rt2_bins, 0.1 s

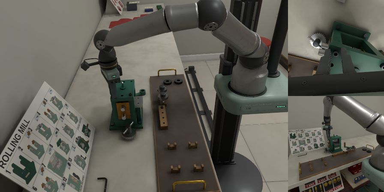R 149 -589 184, 0 0 -100, -92 -38 0, 19. Base. Camera 973 -439 718, -83 -3 -56, 1 100 -7

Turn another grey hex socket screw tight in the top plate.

0 128 128 128 128 128 170 211 128 128 128
